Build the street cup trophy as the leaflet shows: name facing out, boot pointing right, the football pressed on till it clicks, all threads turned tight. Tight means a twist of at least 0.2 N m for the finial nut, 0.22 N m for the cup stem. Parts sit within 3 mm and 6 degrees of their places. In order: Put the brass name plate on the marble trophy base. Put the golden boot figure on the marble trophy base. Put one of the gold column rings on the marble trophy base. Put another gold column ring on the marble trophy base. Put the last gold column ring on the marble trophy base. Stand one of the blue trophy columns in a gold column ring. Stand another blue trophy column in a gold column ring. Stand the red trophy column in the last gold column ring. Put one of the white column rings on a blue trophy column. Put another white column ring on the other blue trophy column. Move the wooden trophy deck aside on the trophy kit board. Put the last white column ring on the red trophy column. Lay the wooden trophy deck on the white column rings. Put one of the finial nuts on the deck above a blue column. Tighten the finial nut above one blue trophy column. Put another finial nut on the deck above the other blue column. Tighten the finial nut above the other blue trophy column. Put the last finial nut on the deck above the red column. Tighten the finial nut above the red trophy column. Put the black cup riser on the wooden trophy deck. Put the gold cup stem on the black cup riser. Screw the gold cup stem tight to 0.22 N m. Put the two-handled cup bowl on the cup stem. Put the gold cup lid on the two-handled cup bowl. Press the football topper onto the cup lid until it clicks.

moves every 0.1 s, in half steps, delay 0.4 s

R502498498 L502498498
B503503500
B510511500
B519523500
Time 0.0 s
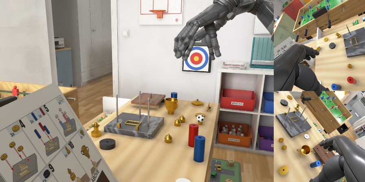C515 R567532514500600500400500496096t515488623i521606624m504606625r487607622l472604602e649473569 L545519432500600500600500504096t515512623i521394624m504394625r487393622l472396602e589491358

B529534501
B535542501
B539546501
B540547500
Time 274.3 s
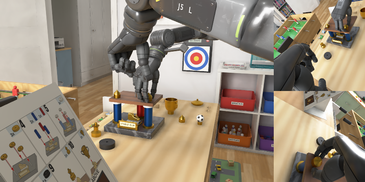C515 R511561463500600501450501413029t515524624i524568625m507569625r490540566l478540559e582504530 L501532395512599508553500415027t516483607i516424608m506456574r490460566l479461560e558507317

R504498499500386500500
R504498499500386498500
R504498499502386498500e434500410
R502498498502394500500
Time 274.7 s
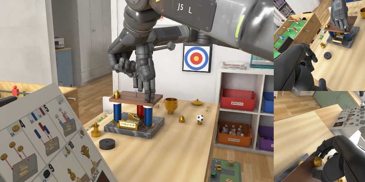C515 R511561463500600501519501402029t515524624i524568625m507569625r490540566l478540559e569508520 L501532395512599508553500415027t516483607i516424608m506456574r490460566l479461560e558507317

R502496498502428500500
hold
hold
R502498502502500500500
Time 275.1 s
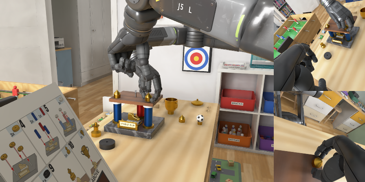C515 R512561462500600500586500449029t515524624i524568625m507569625r490540566l478540559e557508505 L501532395512599508553500415027t516483607i516424608m506456574r490460566l479461560e558507317

hold
hold
R502498498500502500500t500504500i500495500m500495500
R502498498500506500500t500509500
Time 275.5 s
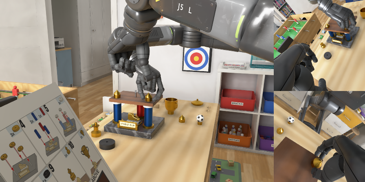C515 R512561463500600500592500461029t515524624i524568625m507569625r490540566l478540559e555508502 L501532395512599508553500415027t516483607i516424608m506456574r490460566l479461560e558507317

R502498498500508500500t500506500
R502498498500508500500t500498500i500495500m500495500
R502498498500508500500t501504498i499498499m500498499
R502498498500516500500t502515496i499494498m499494497r500500498l501500498
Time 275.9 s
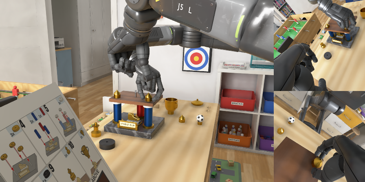C515 R511561463500600501592500460023t515527624i524565625m507565625r490540566l478540559e555508502 L501532395512599508553500415027t516483607i516424608m506456574r490460566l479461560e558507317

R500498500500550502500t503524493i498492497m499491496r500500497e519500533
R502498500500586502500t502522493i498491497l501500497
R502498498500610502500t502522493i498490497m500490496r500500497e556496580
R502498498500616500500i498489497m500489496r500500497l501500498
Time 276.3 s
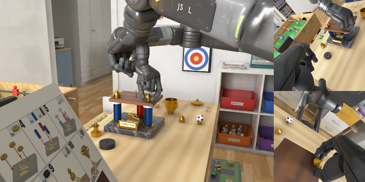C515 R511561463500600501590500456020t515528624i524562625m507563625r490540566l478540559e556508503 L501532395512599508553500415027t516483607i516424608m506456574r490460566l479461560e558507317

R500498498500618500500t502524491i498488496m499488495l500500498e571490577
R500498498500616502500r500500497l500500498
R500498498500614502500l500500498
R498498500500612502500r500501497l500501498e565474547
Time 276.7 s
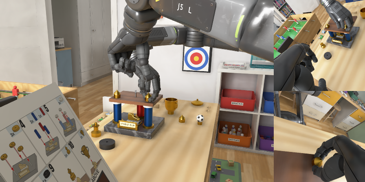C515 R511561463500600501552501415017t515530624i523562625m507563625r490540562l479540556e565508517 L501532395512599508553500415027t516483607i516424608m506456574r490460566l479461560e558507317

R498498500498602502500
R498496500500590502500e537460516 Le500500500
R498498500500582502500i499488496r500501499l500501498
R498498500500578500500
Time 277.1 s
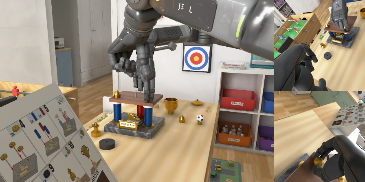C515 R512561463500600501478501403016t515531624i523561625m506563625r490540559l479540554e579505529 L501532395512599508553500415027t516483607i516424608m506456574r490460566l479461560e558507317

R498498500500578500500e500498500
R498498500502580500500t501524491m500488495r499501499e486522499
R500498502502590500500e473530492
R500498502502602500500
